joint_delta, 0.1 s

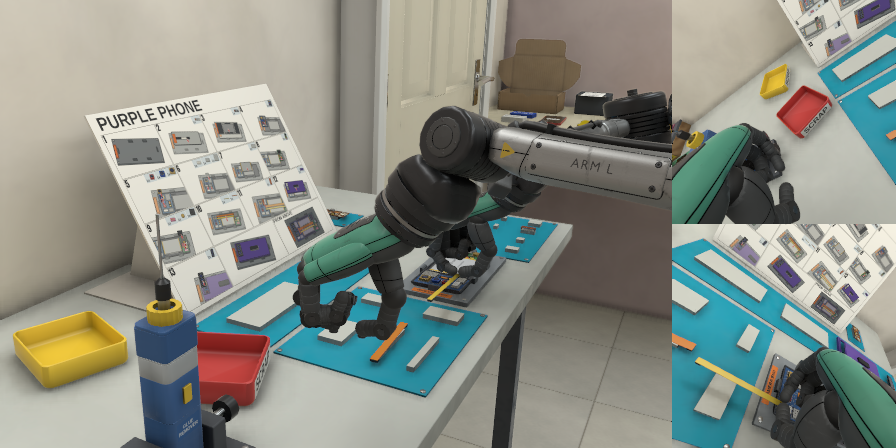R joints 80 12 -85 95 36 -91 88, 503 75 886, 0 1 -100, 99 -11 0, 0, tips 17 36 107, 19 53 109, 7 43 69, -10 41 61, -21 40 55. L joints 97 94 -90 112 71 -57 32, 485 441 961, 0 0 -100, -99 -15 0, 6, tips 18 -32 106, 18 -62 108, 7 -44 74, -10 -40 66, -21 -39 60. Torso joints 242. Base. Camera 216 945 1263, 46 -83 -31, -87 -49 1

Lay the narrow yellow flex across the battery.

R500610509571516535465500t500504498i500497498m500500500r500500500l500500500 L501500501500500499500501t500500500i500500500m500501500r500500500l500500500 B500500500
